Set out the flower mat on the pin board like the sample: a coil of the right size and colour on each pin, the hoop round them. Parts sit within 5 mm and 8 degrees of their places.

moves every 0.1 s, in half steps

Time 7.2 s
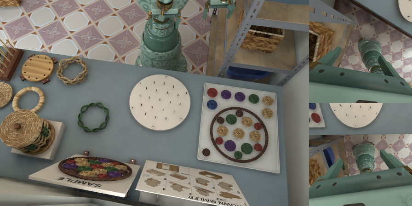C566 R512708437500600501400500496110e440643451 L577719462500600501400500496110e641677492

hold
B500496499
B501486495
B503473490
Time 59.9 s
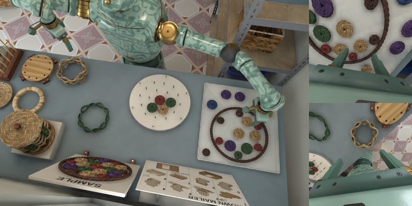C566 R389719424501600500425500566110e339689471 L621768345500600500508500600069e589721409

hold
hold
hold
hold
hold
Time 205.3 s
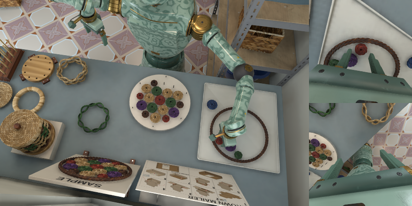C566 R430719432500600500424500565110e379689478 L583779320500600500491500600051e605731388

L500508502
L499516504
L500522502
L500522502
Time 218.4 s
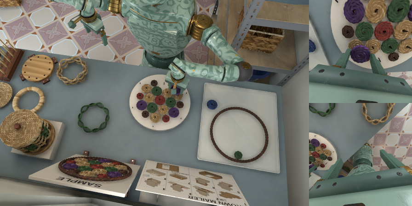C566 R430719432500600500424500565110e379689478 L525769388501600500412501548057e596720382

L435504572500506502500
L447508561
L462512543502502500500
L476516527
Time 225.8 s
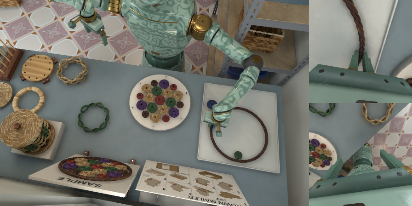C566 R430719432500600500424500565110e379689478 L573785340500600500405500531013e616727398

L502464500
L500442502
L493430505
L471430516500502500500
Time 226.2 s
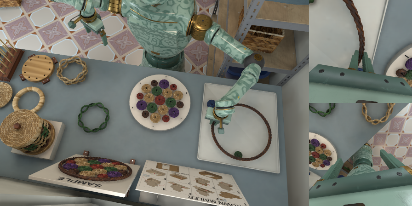C566 R430719432500600500424500565110e379689478 L572772341500600500405500530013e616725398

L445444531500504500500
L423470542500506500500
L413490546
L408498548500504500500
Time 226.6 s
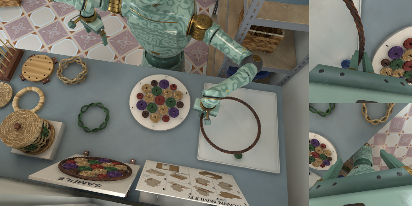C566 R430719432500600500424500565110e379689478 L556767349500600500406500533013e613722394

L408500550500506500500
L408500552500506500500
L410498550500506500500
L408498550
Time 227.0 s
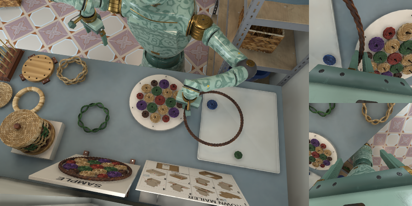C566 R430719432500600500424500565110e379689478 L537767360500600499407501537013e604721387

L408500550502504500500
L408500550500506500500
L410498550500506502500
L410498550500506502500
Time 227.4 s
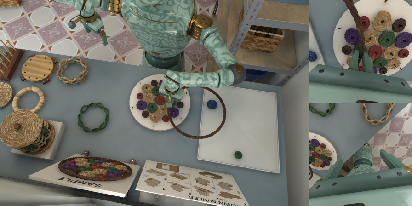C566 R430719432500600500424500565110e379689478 L517767370500600500408500540013e590719379

L410498550500506500500
L408498550500506500500
L410498550
L410498548500504502500
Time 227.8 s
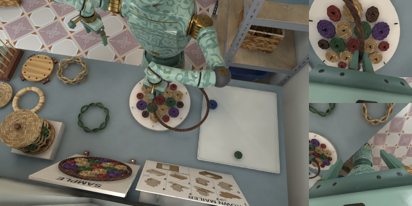C566 R430719432500600500424500565110e379689478 L498767380501600500410500543013e571716374

L410498550500506502500
L415500546e407498499
L419502545500504502500e413502504
L434510535e428508506
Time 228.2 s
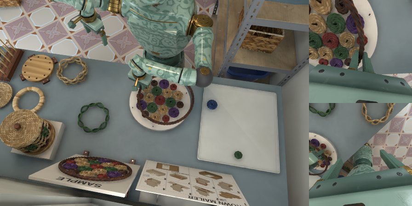C566 R430719432500600500424500565110e379689478 L480768390500600500411500546013e552715374

L452520527e449516505
L474528514500502500500
L491526505
L500514500
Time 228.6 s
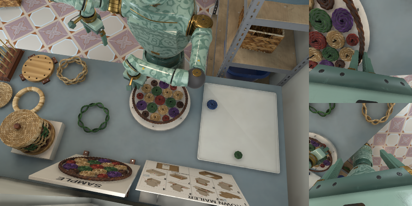C566 R430719432500600500424500565110e379689478 L475773392500600500412500547013e544718374

hold
hold
L500500500
L500504500
L500508500
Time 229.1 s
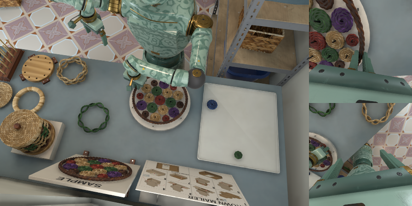C566 R430719432500600500424500565110e379689478 L475774392500600500412500547013e544719374

L500510500
L500510500
L502510500
L502510502
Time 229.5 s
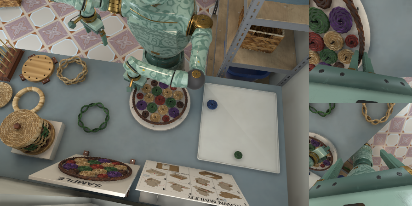C566 R430719432500600500424500565110e379689478 L475776392500600500412500547013e544721374

L502510502
L500510500
L500512500
L500510500
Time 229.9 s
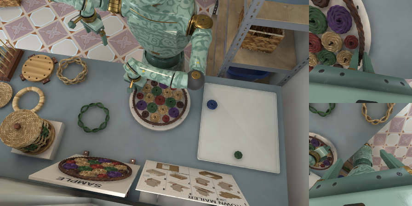C566 R430719432500600500424500565110e379689478 L475779392500600500412500547013e544723374

L502510502498498500500
L502510502
L500510502500500500500
L500510500
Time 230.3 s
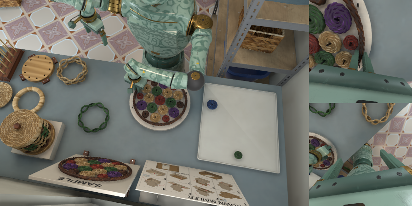C566 R430719432500600500424500565110e379689478 L475781392500600500411500546013e544724374

hold
L500498500
hold
hold
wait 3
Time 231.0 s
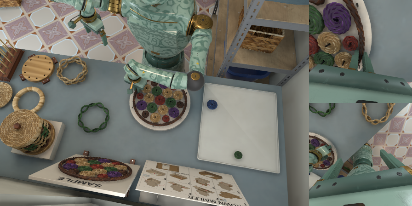C566 R430719432500600500424500565110e379689478 L475781392500600500411500547013e544724374

L502500500500500500510
L502500500500500500506
hold
hold
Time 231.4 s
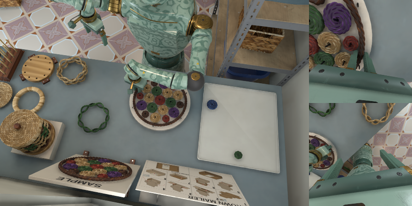C566 R430719432500600500424500565110e379689478 L475782392500600500411500547019e544724374

hold
L500484502
L500464502
L504436499
